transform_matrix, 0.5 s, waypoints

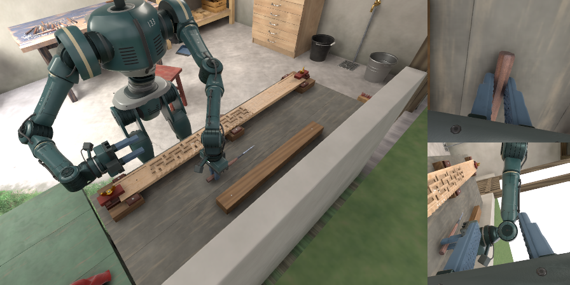R 404 -224 1031, 5 100 1, 1 -1 100, 50. L 551 -26 822, -1 0 -100, -100 0 1, 14. Base. Camera 985 -345 1576, -55 41 -73, 65 76 -6
right matrix: -0.999 0.006 0.053 0.404 0.053 -0.010 0.999 -0.224 0.007 1.000 0.009 1.031; gripper: 0.050
left matrix: -0.001 -1.000 -0.010 0.551 -1.000 0.001 0.001 -0.026 -0.001 0.010 -1.000 0.822; gripper: 0.014
base: 0.000 0.000 0.000

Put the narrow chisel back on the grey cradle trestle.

right matrix: -0.999 0.005 0.049 0.404 0.049 -0.011 0.999 -0.224 0.006 1.000 0.011 1.031
left matrix: -0.002 -1.000 -0.009 0.551 -1.000 0.002 0.001 -0.026 -0.001 0.009 -1.000 0.812; gripper: 0.000
